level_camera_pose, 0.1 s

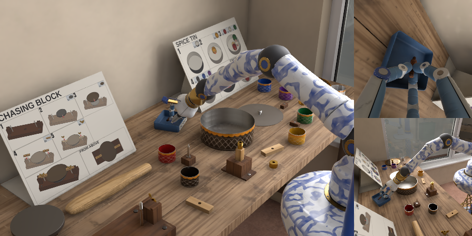R -26 898 1666, -46 70 55, 45 -35 82, 4, tips 0 -10 147, 7 4 146, -10 5 146. Base. Camera 941, -1 48 88, 100 1 0
R494725667454570555545465582004t500500500i500500500m500500500 B500500500

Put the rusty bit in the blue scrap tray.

R494725667455570555545465582006t500498500i502501500m499501500
